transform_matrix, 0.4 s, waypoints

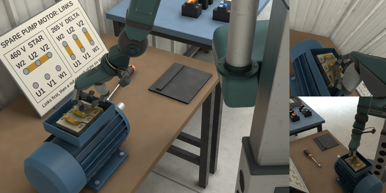R 40 542 204, -6 10 -99, 8 99 10, 0, tips 11 37 107, 25 54 108, 7 44 72. Base. Camera -720 336 868, 77 5 -64, 1 -100 -6
matrix: -0.995 0.081 -0.064 0.040 0.074 0.992 0.103 0.542 0.072 0.097 -0.993 0.204; gripper: 0.000; thumb: 0.011 0.037 0.107; index: 0.025 0.054 0.108; middle: 0.007 0.044 0.072
base: 0.000 0.000 0.000

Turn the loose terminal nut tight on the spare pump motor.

matrix: -0.995 0.082 -0.063 0.039 0.075 0.992 0.102 0.542 0.071 0.096 -0.993 0.203; gripper: 0.001; thumb: 0.019 0.040 0.104; index: 0.020 0.051 0.106
